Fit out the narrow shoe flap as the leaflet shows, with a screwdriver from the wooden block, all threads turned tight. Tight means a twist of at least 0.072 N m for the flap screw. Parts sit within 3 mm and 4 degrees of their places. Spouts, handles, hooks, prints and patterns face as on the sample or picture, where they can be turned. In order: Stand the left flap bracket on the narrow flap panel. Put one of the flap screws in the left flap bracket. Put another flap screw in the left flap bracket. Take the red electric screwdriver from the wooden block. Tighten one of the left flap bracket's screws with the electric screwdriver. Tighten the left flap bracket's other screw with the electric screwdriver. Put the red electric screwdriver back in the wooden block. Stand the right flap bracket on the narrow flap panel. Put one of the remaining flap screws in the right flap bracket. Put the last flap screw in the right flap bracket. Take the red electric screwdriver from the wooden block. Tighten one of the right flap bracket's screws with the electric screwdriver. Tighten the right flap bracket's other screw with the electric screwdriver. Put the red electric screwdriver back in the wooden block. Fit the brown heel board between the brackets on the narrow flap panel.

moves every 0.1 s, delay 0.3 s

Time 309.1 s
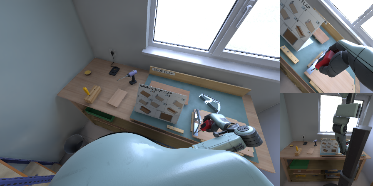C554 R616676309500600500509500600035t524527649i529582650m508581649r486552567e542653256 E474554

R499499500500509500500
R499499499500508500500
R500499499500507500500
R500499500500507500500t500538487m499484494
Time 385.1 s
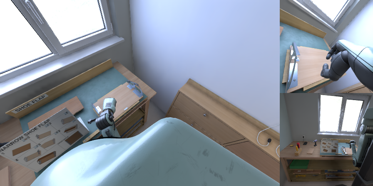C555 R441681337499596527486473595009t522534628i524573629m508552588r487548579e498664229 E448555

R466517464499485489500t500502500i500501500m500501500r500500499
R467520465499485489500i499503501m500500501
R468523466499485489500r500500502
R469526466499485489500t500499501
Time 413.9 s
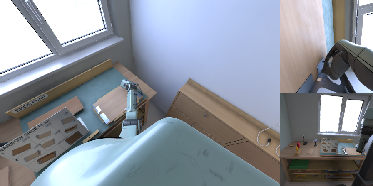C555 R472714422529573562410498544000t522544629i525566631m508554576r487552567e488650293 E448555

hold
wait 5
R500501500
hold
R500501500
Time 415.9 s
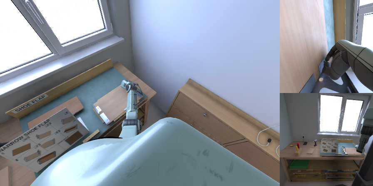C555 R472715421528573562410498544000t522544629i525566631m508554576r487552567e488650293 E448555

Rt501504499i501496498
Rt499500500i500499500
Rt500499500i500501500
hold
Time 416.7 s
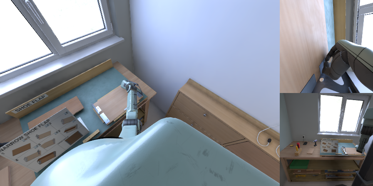C555 R472716421529573562410498544000t522543629i525567631m508554576r487552567e488650293 E448555

Rt501498500m500500507r500499506
Rm500500505r500498505
Rr500498505
hold
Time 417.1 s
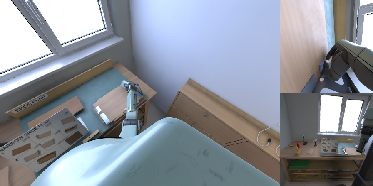C555 R472716421529573562410498544007t522538629i524575631m508552585r487551574e488650293 E448555

hold
hold
R500498499
R500496499
R500495500
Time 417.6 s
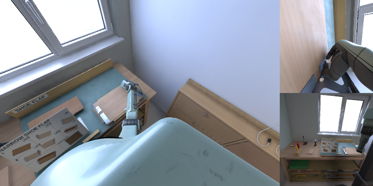C555 R472716421529573562410498544007t523538629i524575631m508552589r487548579e488650293 E448555

R500495500
R499495499
R499496499
R499497499
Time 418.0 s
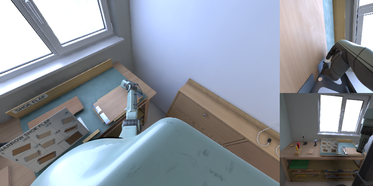C555 R472714421528573562410498544007t523538629i524575631m508552589r487548579e488650292 E448555

R499498499
R499499499
hold
hold
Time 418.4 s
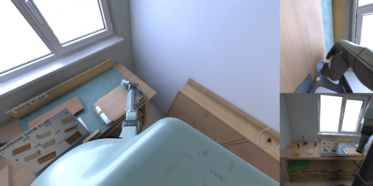C555 R472712421529573562410498544007t523538629i524575631m508552589r487548579e488651291 E448555

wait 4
R500490500
R499479500
R496474498499499501500
R491472496498498501500
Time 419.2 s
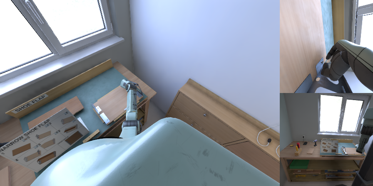C555 R472711421528573562410498544007t523538629i524575631m508552589r487548579e488651291 E448555

R480469493497496501500
R469468489496494501500
R462471484495493501500
R457475482494493501500
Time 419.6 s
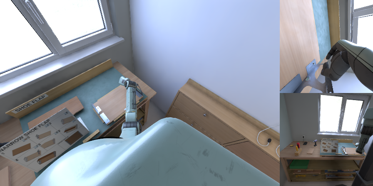C555 R467698419525575561409498541007t523538629i524575631m508552589r487548579e487652290 E448555

R455480480494493501500
R454482480494493501500
R453484479494493501500
R453485478494493500500
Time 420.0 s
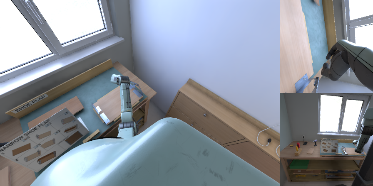C555 R448687411518580557405499531007t523538629i524575631m508552589r487548579e482652289 E448555

R453487477494493500500
R453486477495493501500
R454486476495493501500
R455485476495494501500
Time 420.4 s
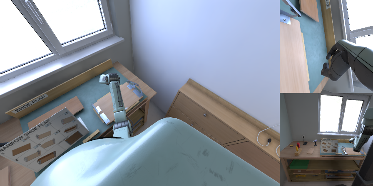C555 R427680401512585551402502521007t523538629i524575631m508552589r487548579e475650290 E448555

R456485475495494501500
R456485475495494501500
R456484475495494501500
R456484474495494500500
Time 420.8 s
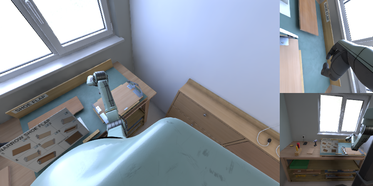C555 R406674390507589546401502511007t523538629i524575631m508552589r487548579e467648291 E448555

R457484473496494500500
R457483473496494501500
R457482473496494501500
R458483472496495501500
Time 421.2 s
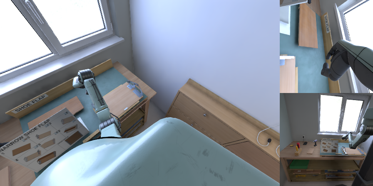C555 R387667378503591540400502502007t523538629i524575631m508552589r487548579e458644292 E448555

R458483471496495501500
R459483470495494501500
R460482470496494501500
R460482470496495501500
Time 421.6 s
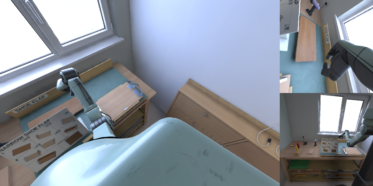C555 R367660365499594535400501494007t523538629i524575631m508552589r487548579e447640292 E448555

R460482469496495501500
R460481468496495501500
R461481467496495500500
R462482467497495500500
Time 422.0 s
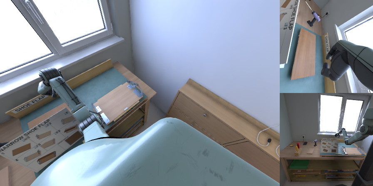C555 R349652352496596529401500485007t523538629i524575631m508552589r487548579e437633291 E448555

R463482467497495501500
R464481466497495501500
R465480465497496501500
R465481465497496501500
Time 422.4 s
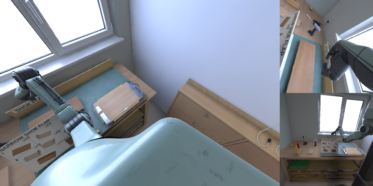C555 R331644337494597523403499478007t523538629i524575631m508552589r487548579e425625288 E448555

R465481465497496501500
R466480465497496502500
R470481467497496502500
R475484471498496501500
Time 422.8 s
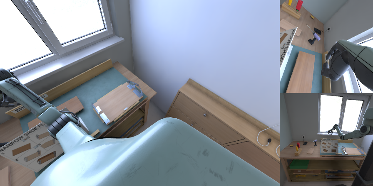C555 R315635321492598519404497472007t523538629i524575631m508552589r487548579e415615284 E448555

R481487478498498501500
R487491485499499501500
R494496493
R499499499
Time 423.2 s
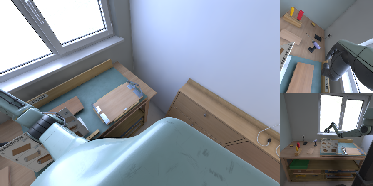C555 R304628308490598515406495467007t523538629i524575631m508552589r487548579e407607280 E448555

hold
hold
hold
B499500505
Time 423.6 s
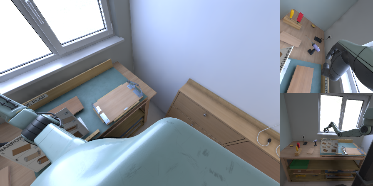C555 R302627306489598514406495467007t523538629i524575631m508552589r487548579e406605279 E448555

B497500512
B495500521
R500500497 B493500530
B491500538
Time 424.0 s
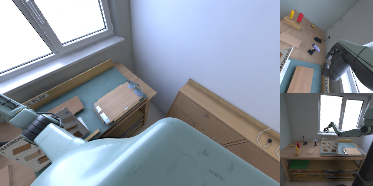C555 R302627306489598514406494467007t523538629i524575631m508552589r487548579e407606279 E448555

R500499497 B489500544
B487499550
B486499556
B485499559
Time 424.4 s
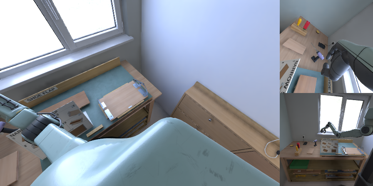C555 R302627305489598514406494467007t523538629i524575631m508552589r487548579e407606279 E448555

R500500499 B485499561
B484499564
B484499565
B484499563
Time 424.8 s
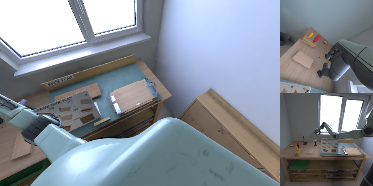C555 R302627305489598514406495467007t523538629i524575631m508552589r487548579e406606279 E448555

B484499562
B485499559
B486499555
B488499550
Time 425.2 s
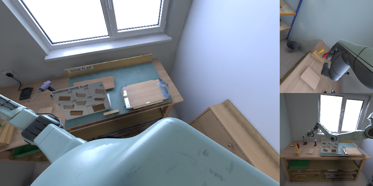C555 R302627305489598515406495467007t523538629i524575631m508552589r487548579e406606279 E448555

B489499544
B491499537
R501500502 B492500530
B494500522
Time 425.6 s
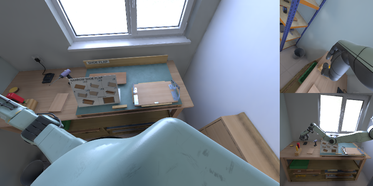C555 R302627305489598515406495467007t523538629i524575631m508552589r487548579e406606279 E448555

R501500502 B497500514
R501500502
B505500503
B514500505
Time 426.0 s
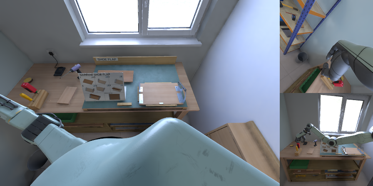C555 R302627306489598515406495467007t523538629i524575631m508552589r487548579e406606279 E448555

B524500509
R497503502499500500500 B532500512
R496503502 B540500516
B547501519
